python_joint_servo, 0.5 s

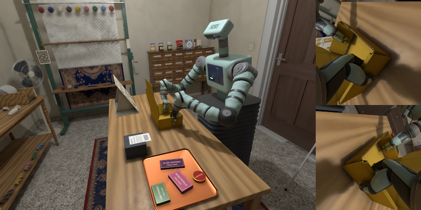R joints 33 29 -21 110 85 -106 -17, 471 -132 40, 26 -17 -95, 4 99 -17, 28, tips 13 21 104, 17 62 105, 3 62 105. L joints 48 39 -44 108 81 -94 -3, 472 103 34, 25 30 -92, -7 95 29, 6, tips 12 -32 103, 17 -50 104, 4 -51 106. Torso joints 213. Base. Camera 788 1000 576, -22 -90 -39, -96 26 -6
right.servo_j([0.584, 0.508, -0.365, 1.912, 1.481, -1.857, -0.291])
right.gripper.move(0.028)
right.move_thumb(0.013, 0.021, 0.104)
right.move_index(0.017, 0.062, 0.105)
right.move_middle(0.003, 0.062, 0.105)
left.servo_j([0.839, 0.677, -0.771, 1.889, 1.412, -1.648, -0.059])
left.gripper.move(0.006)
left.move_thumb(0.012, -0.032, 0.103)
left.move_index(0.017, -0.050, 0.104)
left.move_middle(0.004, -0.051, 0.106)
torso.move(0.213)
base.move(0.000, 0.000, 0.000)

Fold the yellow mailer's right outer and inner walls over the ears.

right.servo_j([0.527, 0.506, -0.279, 1.895, 1.560, -1.767, -0.440])
right.gripper.move(0.025)
right.move_index(0.017, 0.058, 0.105)
right.move_middle(0.003, 0.061, 0.105)
left.servo_j([0.841, 0.677, -0.775, 1.888, 1.406, -1.653, -0.054])
left.gripper.move(0.000)
left.move_thumb(0.013, -0.046, 0.098)
left.move_index(0.017, -0.035, 0.098)
left.move_middle(0.004, -0.048, 0.105)
